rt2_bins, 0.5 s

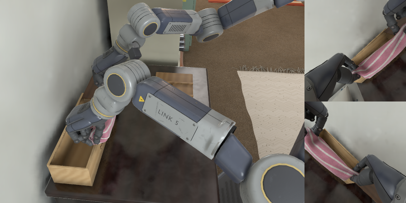R 636 23 129, -2 -1 -100, 98 17 -2, 0, tips 15 35 126, 24 50 126, 7 51 126, -10 43 56, -22 42 51. L 634 219 128, -2 0 -100, -99 15 2, 0, tips 16 -37 126, 24 -52 126, 6 -49 127, -10 -43 56, -22 -42 51. Base. Camera 443 651 626, 7 -76 -64, -100 -10 0

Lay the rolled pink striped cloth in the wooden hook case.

0 162 137 127 129 128 126 255 129 129 128 128 127 127 128 128 128 128 128 128 128 128 128 164 136 127 128 128 126 255 128 128 128 128 128 128 128 128 128 128 128 128 128 128 128 128 128 128
